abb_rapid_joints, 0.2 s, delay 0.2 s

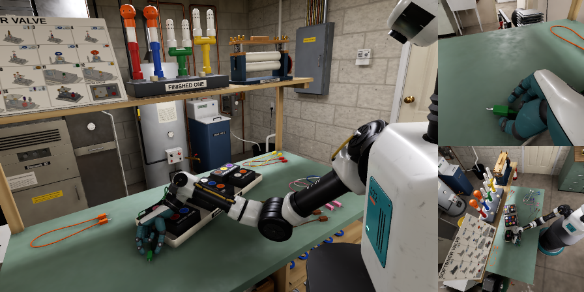R joints 37 15 78 55 -81 2, 604 -181 15, -15 62 -77, 97 23 0, 16, tips 15 25 124, 15 69 125, 7 43 74, -10 40 66, -21 39 60. Torso joints 326. Base. Camera 229 357 547, 24 -92 -32, -97 -23 -6
MoveAbsJ [37.3,14.5,77.5,54.8,-80.6,1.8], vmax, fine, tool0;
g_MoveTo 15.9;
Set_thumb [15.1,25.0,124.3];
Set_index [15.0,68.8,124.9];
Set_middle [6.6,43.1,74.1];
Set_ring [-10.0,40.1,65.9];
Set_little [-21.1,39.4,59.6];
Set_torso [326.4];
Set_base [0.0,0.0,0.0];

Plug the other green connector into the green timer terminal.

MoveAbsJ [37.2,14.6,77.4,55.2,-80.4,1.9], vmax, fine, tool0;
g_MoveTo 10.0;
Set_thumb [15.1,30.0,124.3];
Set_index [15.0,65.8,124.9];
Set_middle [6.5,43.1,74.2];
Set_little [-21.1,38.6,59.7];
